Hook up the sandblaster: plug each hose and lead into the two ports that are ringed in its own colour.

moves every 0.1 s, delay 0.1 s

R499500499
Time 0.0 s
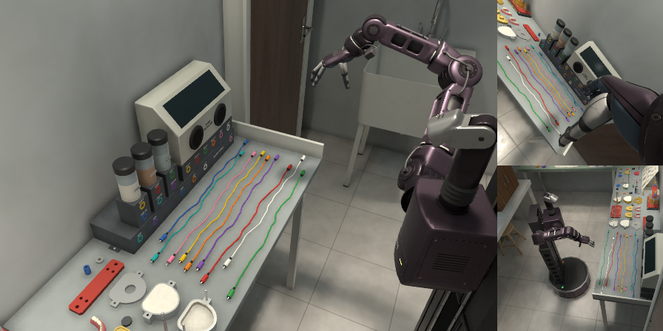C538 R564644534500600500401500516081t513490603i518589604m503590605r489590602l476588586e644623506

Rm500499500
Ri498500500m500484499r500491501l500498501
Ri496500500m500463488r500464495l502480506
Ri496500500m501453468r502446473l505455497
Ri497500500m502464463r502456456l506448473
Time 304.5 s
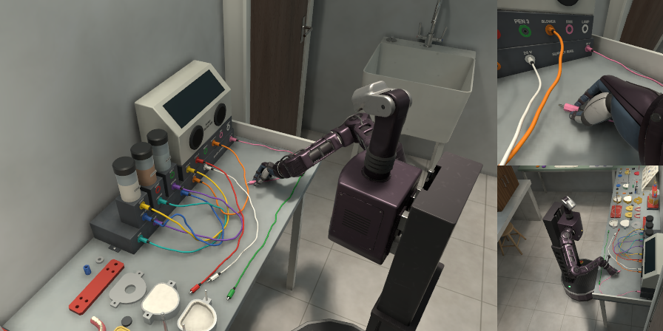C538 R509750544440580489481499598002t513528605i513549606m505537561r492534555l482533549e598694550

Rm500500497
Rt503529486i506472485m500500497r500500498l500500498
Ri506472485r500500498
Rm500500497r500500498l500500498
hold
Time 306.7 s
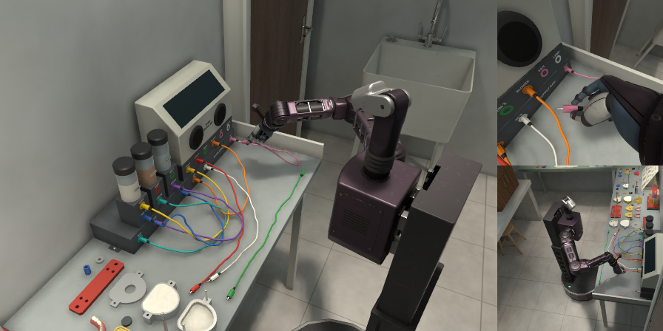C538 R502718566436575483521538590001t512530604i521548606m505538552r491536547l482535542e593677553

R481510529490512503500t508527487i503472484
R477514522492511503500t507529486i506471484
R476515515494508502500t504528486e470504494
R478512510496505502500i506472485
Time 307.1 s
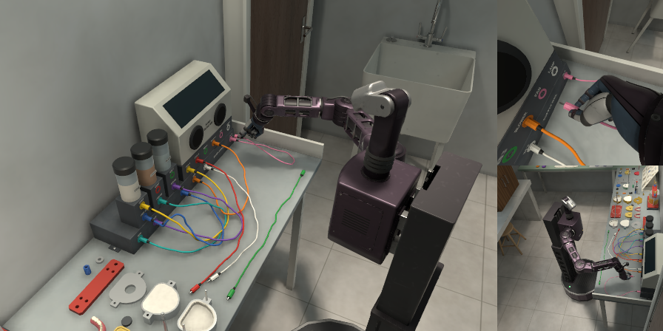C538 R494722579430569483534553578001t517529604i513548606m505538552r491536547l482535542e583680551

R483507507498503501500t499528486
R490503504
R495500502t496524489i505474487
R498500500t495516494i504482492
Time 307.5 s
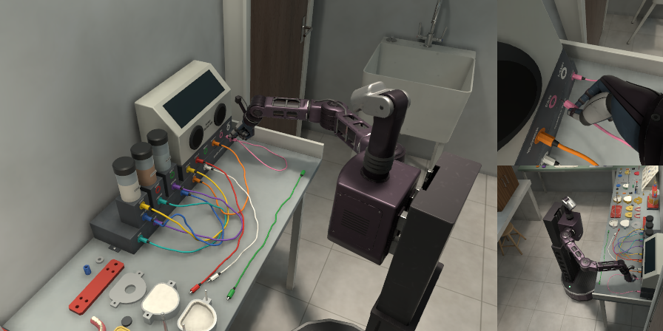C538 R487726583428567483537557573001t520530604i513549606m505538552r491536547l482535542e574681549

Rt494512496i503486495
R500499498i503485494
hold
Rt499514495
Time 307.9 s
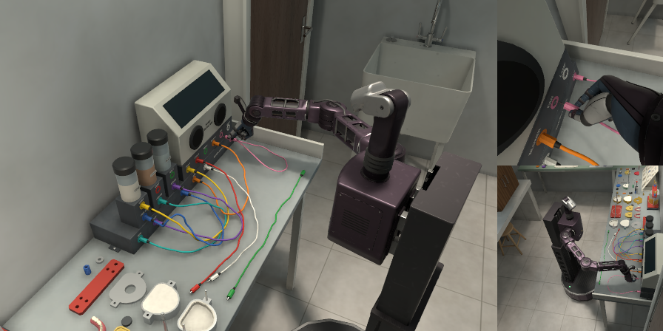C538 R486726583428567484537557574002t515529604i514549606m505538552r491536547l482535542e573681549

hold
hold
Rt503514495
R499499500500501499500
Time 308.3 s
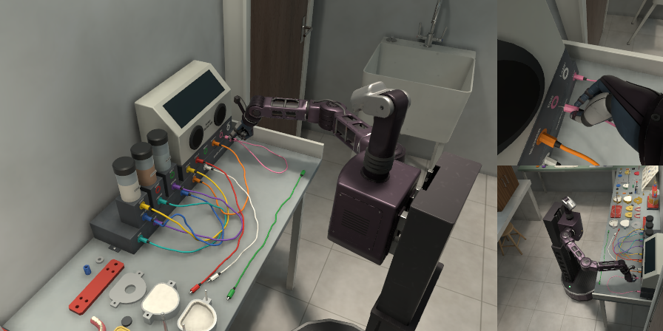C538 R486726583428567484537557574002t513528604i514549606m505538552r491536547l482535542e573681549

R498498501499501498500
R498498501499501498500
R498498500499501498500
R497499500
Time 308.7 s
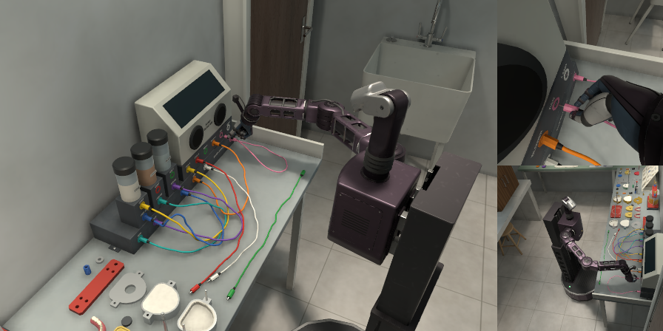C538 R485726584429569484539557572003t514528605i514549606m505538552r491536547l482535542e571681548

R496499501
R496499501
R497498500
R498498499
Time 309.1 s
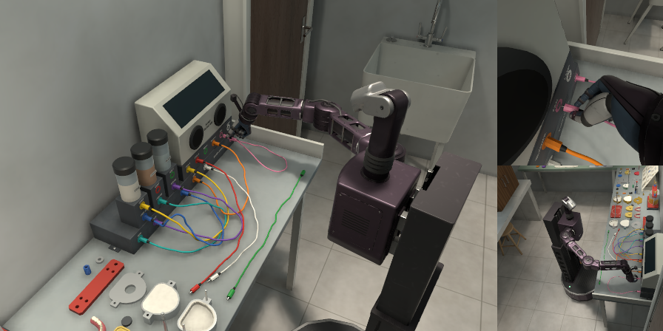C538 R484726584430569484540557572003t513528604i514549606m505538552r491536547l482535542e568681547

Rt503518493i502483493
Rt504521492i503480491
Rt504523490i504478489
Rt505526489i505475488
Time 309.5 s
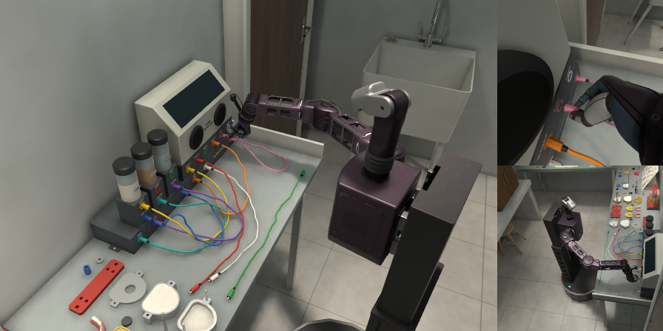C538 R484726585430569484540557572002t513528604i513549606m505538552r491536547l482535542e567681547

Rt505529486i506472485
R497500499
R495500499
R495500499
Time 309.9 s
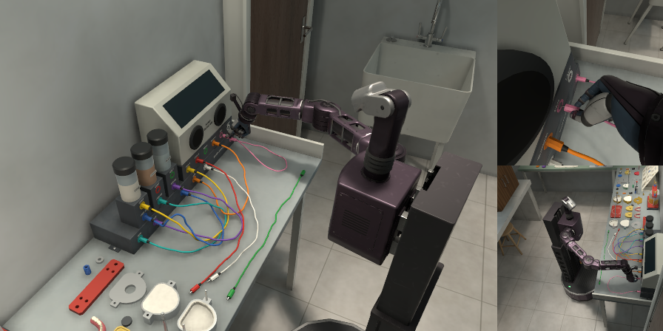C538 R483726585430569484540557572001t513529604i513549606m505538552r491536547l482535542e566681546

R494499499
R494499499
R494500499
R493500499
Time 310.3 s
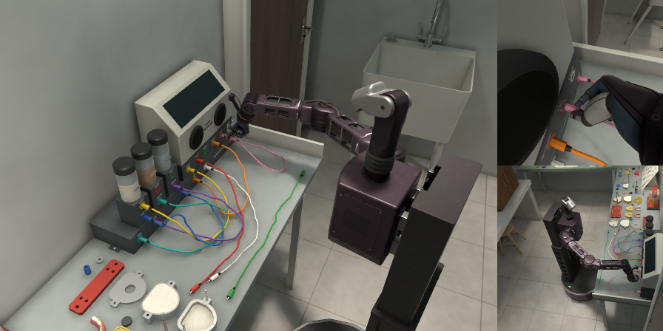C538 R482726585430569484540557572001t513530604i513549606m505538552r491536547l482535542e565681545

R492500499
R492500499
hold
hold
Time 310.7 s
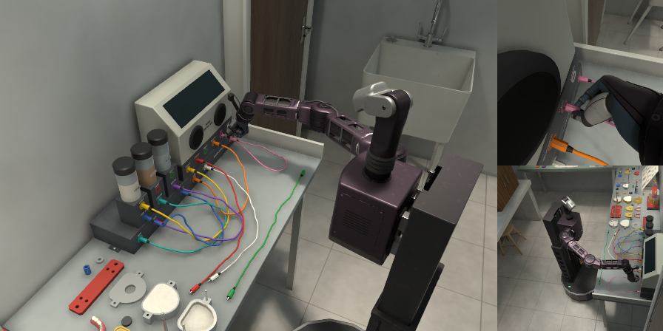C538 R482726585430570484540557572001t512530604i513549606m505538552r491536547l482535542e563681545

Rt508527486
hold
hold
R496500499t504514495i503484494
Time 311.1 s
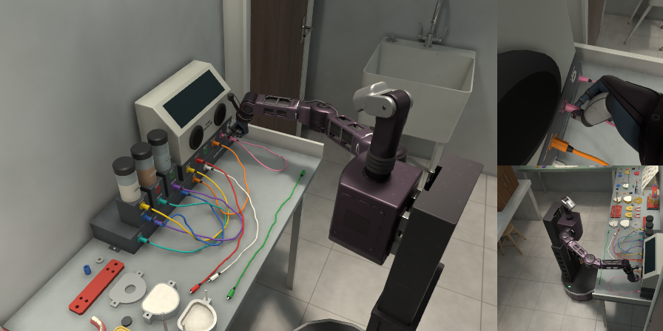C538 R482726585430570484540557572001t512530604i513550606m505538552r491536547l482535542e563681545

R499499499t499500500i500499500
Rt499498500i500502500
Rt499496500i499503500
R499500499t501493500i500505499m500500502r500500501l500499501
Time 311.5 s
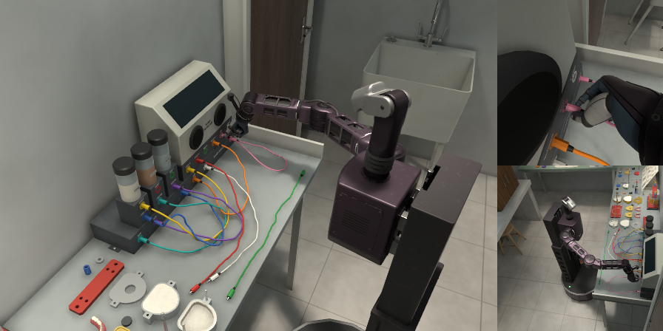C538 R481725585430569484540557572004t511528604i513552606m505538552r491536547l482535542e564680545

Rm500497504r500497503l500498504
R504499498500498500500t501497500m500500505r500499504l500499503
R507499496500497500500i500501500m500499506r500498504l501499505
R509500495500496500500i500499500m500500505r500499505
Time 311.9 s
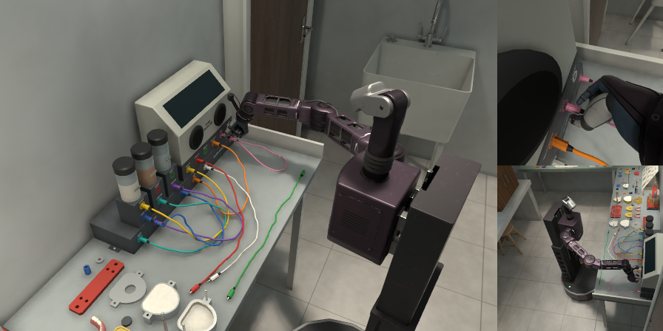C538 R482726585430569483539557573011t512523604i513557605m506537557r492535550l481534545e565681546

R508500496500496500500t500500501m500500504r500499504l501499503
R504499497r500500503l500499502
Rm500500502l500500502
Rl500500501
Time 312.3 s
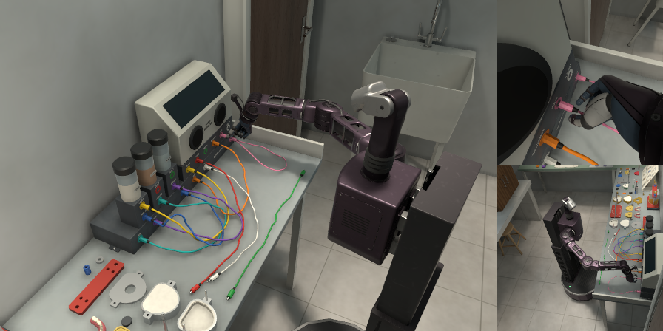C538 R484726584431569480536557574011t512523605i513556605m506537561r492534555l482533549e569681547

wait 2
R501499499
Rt500506500i500495500
R500499498
Rt500506500i500494500
Rt500506500i500494500
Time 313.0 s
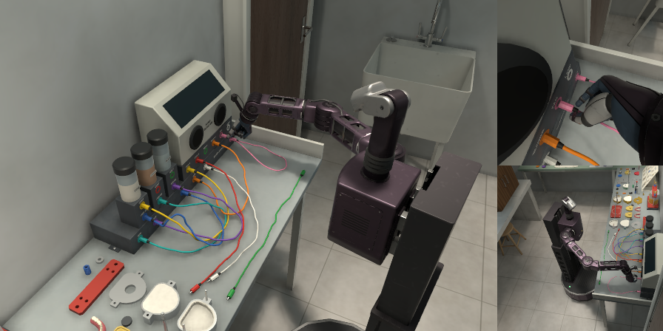C538 R484726584431569480536557574004t512527605i513552606m506536562r492534555l482533550e569681547

Rt501506500i501494500
Rt500506500i501494500
Rt501504499i501496499
Rt501508497i502491497m500500499r500500499l500500499
